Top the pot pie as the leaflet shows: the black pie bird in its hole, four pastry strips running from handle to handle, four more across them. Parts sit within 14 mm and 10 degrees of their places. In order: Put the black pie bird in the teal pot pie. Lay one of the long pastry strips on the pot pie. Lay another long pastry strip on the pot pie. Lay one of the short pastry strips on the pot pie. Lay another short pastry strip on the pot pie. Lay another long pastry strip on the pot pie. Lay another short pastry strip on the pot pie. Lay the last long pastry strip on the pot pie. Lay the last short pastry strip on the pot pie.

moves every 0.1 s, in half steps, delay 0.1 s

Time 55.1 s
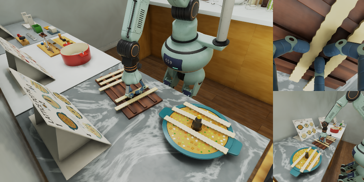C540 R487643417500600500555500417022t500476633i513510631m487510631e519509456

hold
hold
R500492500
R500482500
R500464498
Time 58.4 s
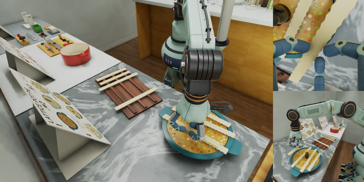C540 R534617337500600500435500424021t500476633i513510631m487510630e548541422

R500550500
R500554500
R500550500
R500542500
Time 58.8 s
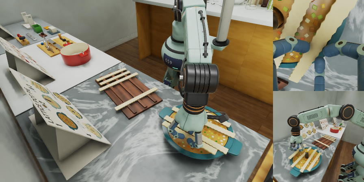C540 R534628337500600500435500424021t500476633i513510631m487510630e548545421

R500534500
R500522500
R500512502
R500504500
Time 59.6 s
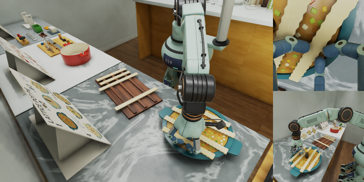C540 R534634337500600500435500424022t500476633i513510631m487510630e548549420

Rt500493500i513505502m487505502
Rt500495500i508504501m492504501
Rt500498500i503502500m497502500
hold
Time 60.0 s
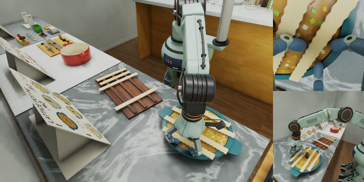C540 R534634337500600500435500424044t500470633i526515633m474515633e548548420

hold
R500488500
R498472500
R497448505
R492430514
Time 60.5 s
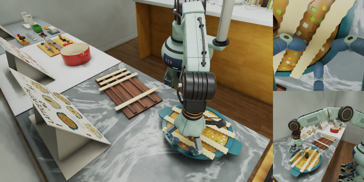C540 R534632337500600500435499424045t500469633i526515632m474515632e548547420

R477418539500496500500
R462420566502488500500
R449440587502470498500
R442462601502452498500
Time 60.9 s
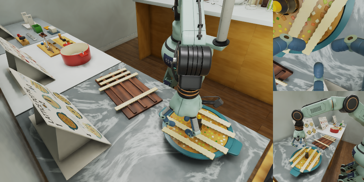C540 R529615345500600499438499421045t500469633i526515632m474515632e545529428

R439478605502444500500
R437486608502440500500
R435496610502438500500
R437502610502440500500
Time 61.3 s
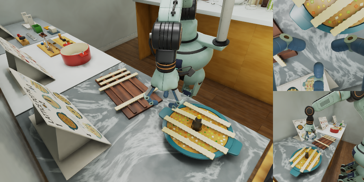C540 R516609368500600499474499403045t500469633i526515632m474515632e539510443

R439512607502440500500
R440524603502440500500
R441544599502440500500
R448562589500442500500
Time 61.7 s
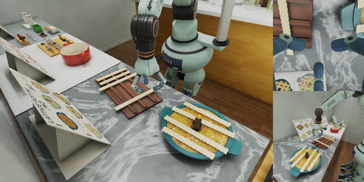C540 R503612391501600499520499402045t500469633i526515632m474515632e534501456

R462578568500452502500
R474584546502468502500
R486578523502484500500
R494566509500494500500
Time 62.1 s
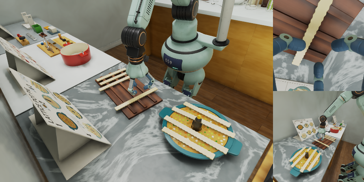C540 R494626406500600499550499414045t500469633i526515632m474515632e527503457

R499546504
R500526502
R502512500
hold
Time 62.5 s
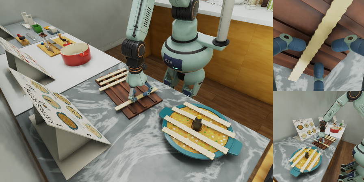C540 R493639408501600500555500416045t500469633i526515632m474515632e523509453

hold
hold
R500506500
R500512500500498500500
R500514500
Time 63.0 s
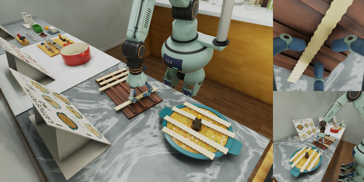C540 R493640408500600500554500416045t500469633i526515632m474515632e523509453

R500512500
hold
R500502500
Rt500503499i496497500m504497500
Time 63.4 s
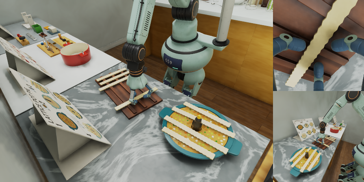C540 R493642408500600500555500417045t500469633i526515632m474515632e522511452

hold
Rt500503500i496497500
Rt500505500i496498500m504498500
Rt500505500i496498500m504498500
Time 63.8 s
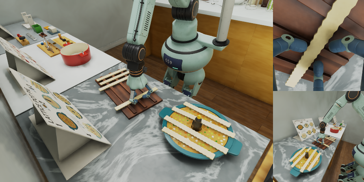C540 R493642408500600500555500417037t500472632i522513632m477513632e522511452

Ri496498500m504498500
Rt500503500i496498500m504498500
Rt500503500i496497500m504498500
Rt500498500i496497500m500499500
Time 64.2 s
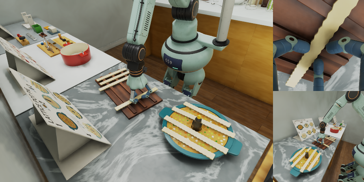C540 R493642408500600500555500417028t500476633i518511633m481511633e522511452

Ri496497500m499500500
Rt500502499i499498499m501499499
Rt500505498i497498497m505497497
Rt500507498i496497496m507496497
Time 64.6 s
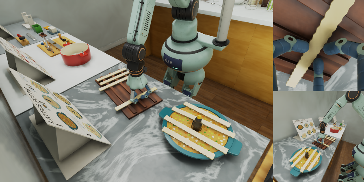C540 R493642408500600500555500417026t500475633i515509633m482510633e522511452

hold
Rm503496498
Rt500506497
Rt500506497i497497499m503496498
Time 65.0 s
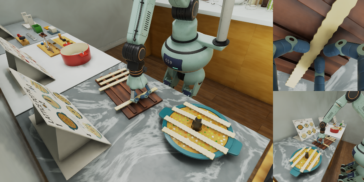C540 R493642408500600500555500417020t500477633i512509631m487510631e522511452

Rt500503499
Rt500503502i499499503m501500503
Rt500503502i499499503m501500503
Rt500503502i498499503m501499503
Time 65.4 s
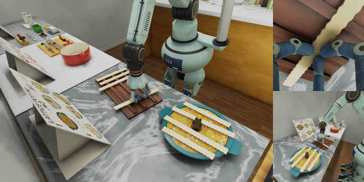C540 R493642408500600500555500417011t500484631i510506630m489506630e522511452

Rt500504501i497498501m503498501
R500494500t500505500i496498500m504498500
R500484500t500505500i495498500m504498500
R500468500t500505500i496498500m505498500
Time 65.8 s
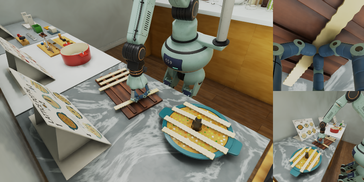C540 R493642408500600500555500417004t500488633i507504633m491505633e522511452

R500450500t500505500m504498500
R502456498t500505500
Rt500503498i495497496m505497496
R500498498t500505496i492495494m508495494
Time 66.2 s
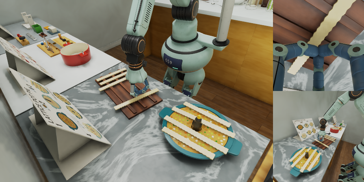C540 R493633408500600499555499417000t500492634i506504635m493504634e525506455

hold
Rt500503497i494497495m506497495
R502502500t500492499i504503498m496503498
R504506499t500485500i515509499m485509499
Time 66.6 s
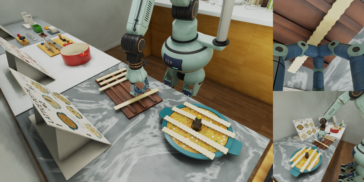C540 R493633408500600500555500417000t500492633i506503634m493503634e525506455

R504508497t500479500i517510499m485509499
R504510497500502500500t500484501i516510501m484509501
R506512497500508500500i510506500m490506500
R506514497500510500500
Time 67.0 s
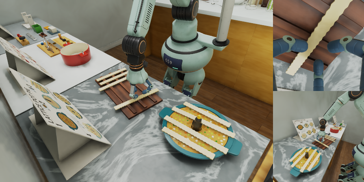C540 R494635407500600500554500416037t500472633i523513633m478513633e525506455

R502514498500510502500t500499500
R500512498
R502510500500502500500t500500499
R502508500
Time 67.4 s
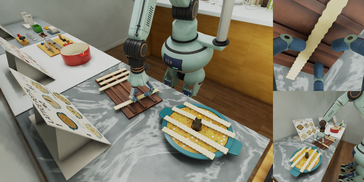C540 R495638407500600500549500413044t500470633i526515633m474515632e525508453

hold
R500502500
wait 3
R496502501
R492504501
